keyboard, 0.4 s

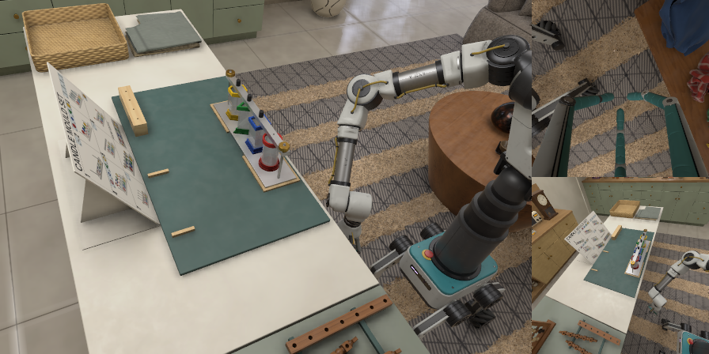R 402 1259 815, 1 100 0, -84 1 54, 30, tips 0 -21 200, 19 11 199, -18 10 199. Base. Camera 1664, 7 73 68, 99 -10 0

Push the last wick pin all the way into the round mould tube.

> d1 f36 w1
